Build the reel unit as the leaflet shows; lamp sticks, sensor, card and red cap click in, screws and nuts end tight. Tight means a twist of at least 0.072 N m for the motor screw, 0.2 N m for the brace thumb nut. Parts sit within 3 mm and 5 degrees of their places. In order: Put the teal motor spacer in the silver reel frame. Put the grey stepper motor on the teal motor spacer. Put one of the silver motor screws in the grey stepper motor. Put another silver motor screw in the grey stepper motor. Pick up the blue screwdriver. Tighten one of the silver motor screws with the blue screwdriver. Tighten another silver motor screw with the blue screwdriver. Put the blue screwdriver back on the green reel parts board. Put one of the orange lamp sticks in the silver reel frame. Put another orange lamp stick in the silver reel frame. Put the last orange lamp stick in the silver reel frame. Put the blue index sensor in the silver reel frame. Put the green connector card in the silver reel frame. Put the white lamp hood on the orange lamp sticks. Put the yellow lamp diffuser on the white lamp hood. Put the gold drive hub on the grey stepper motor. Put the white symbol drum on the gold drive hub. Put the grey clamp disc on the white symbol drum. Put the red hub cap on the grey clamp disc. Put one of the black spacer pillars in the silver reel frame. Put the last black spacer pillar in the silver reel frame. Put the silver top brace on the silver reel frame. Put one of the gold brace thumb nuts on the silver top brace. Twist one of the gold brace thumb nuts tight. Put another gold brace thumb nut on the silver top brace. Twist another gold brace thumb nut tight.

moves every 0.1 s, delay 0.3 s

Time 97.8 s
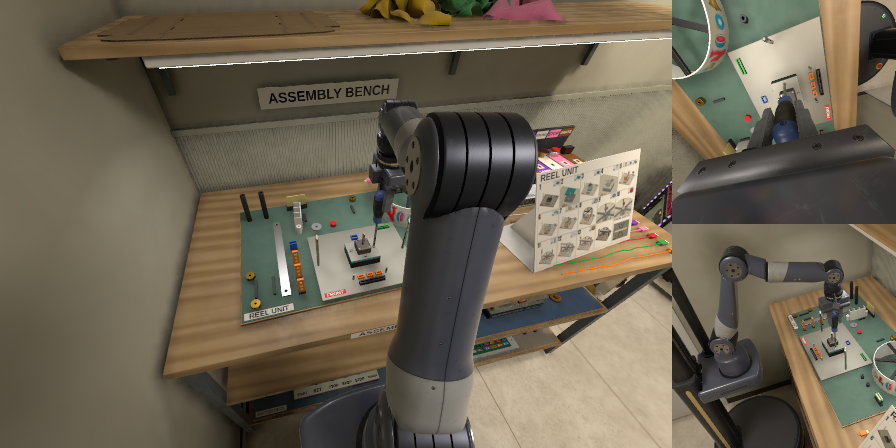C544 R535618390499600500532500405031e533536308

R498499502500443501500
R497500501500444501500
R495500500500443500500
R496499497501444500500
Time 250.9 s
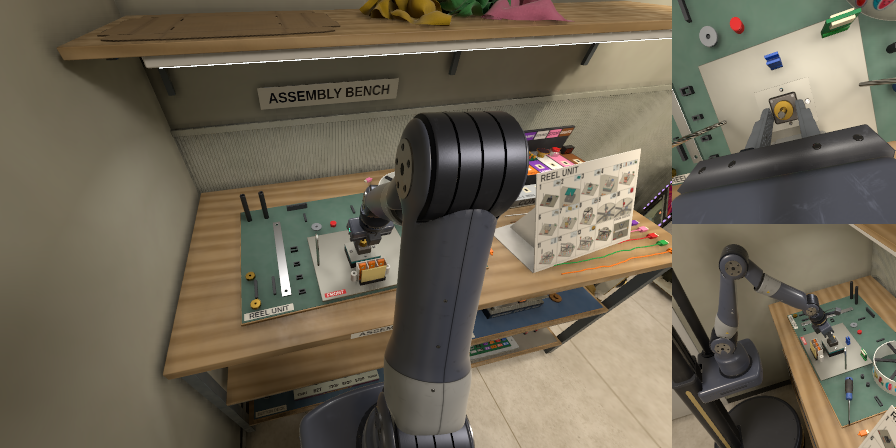C544 R523649387492594533597500524034e531535306

R533487540497511500500
R540503548496513500500
R541506549497514500500
R541507549498514500500
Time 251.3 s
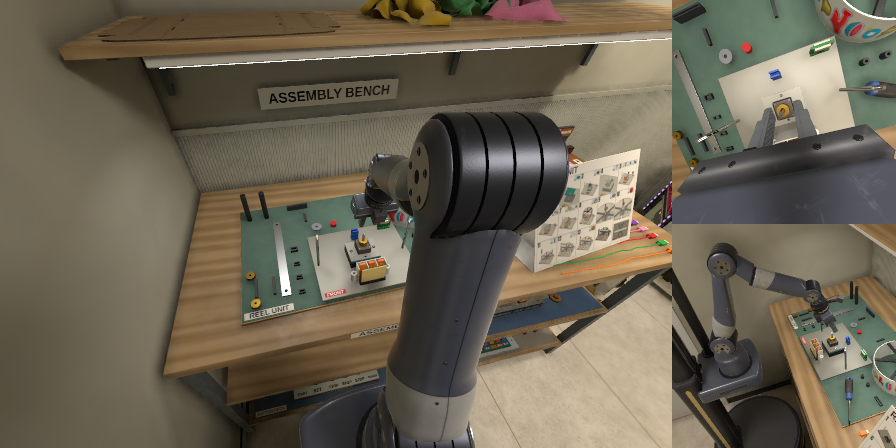C544 R528632392493594533598500520025e532533301

R540507549499513500500
R541508549499513500500
R541507548499514499500
R538507546499513499500
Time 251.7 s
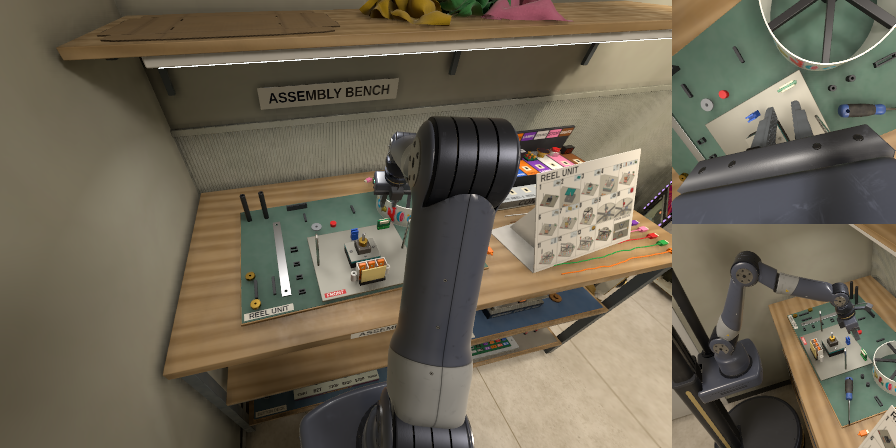C544 R545634413499596529600501500023e537543319

R532506539500511499500
R522510527500508500500
R513513514
R505509505501501499500
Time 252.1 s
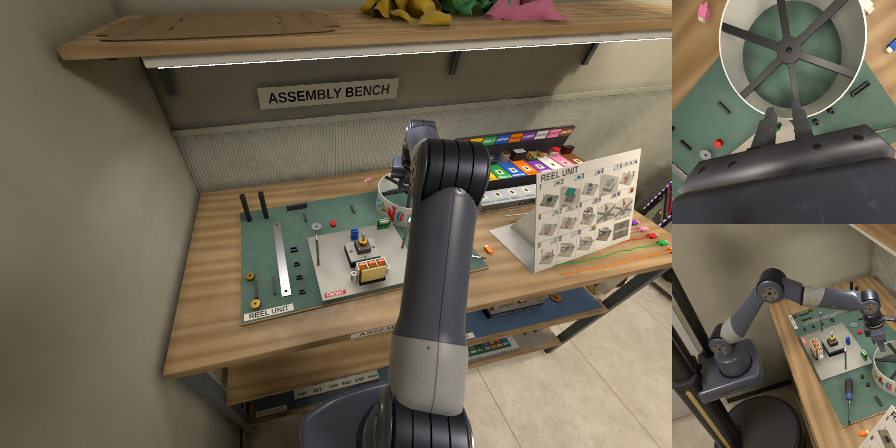C544 R562637433505597526598500480023e544559338

R501502501501501499500
hold
hold
hold
